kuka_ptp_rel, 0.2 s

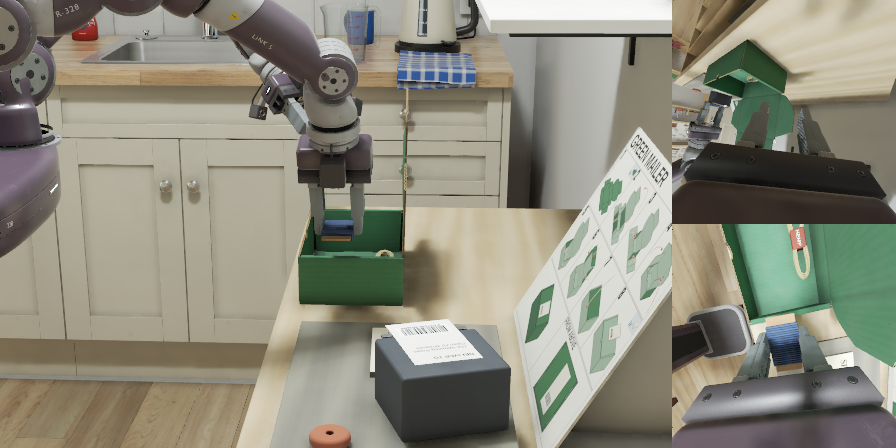R joints -21 47 11 66 17 50 102, 547 54 931, 3 25 -97, 100 -3 2, 41. L joints 50 44 15 76 -121 -66 49, 497 435 966, 56 -55 -62, 70 72 0, 40. Torso joints 689. Base. Camera 647 -1384 1380, -7 95 -30, 100 7 -1

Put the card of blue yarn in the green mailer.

R: PTP_REL {A1 -4.78, A2 5.40, A3 -2.19, A4 -5.91, A5 -1.50, A6 1.13, A7 5.17}
R: GRIP(31.5)
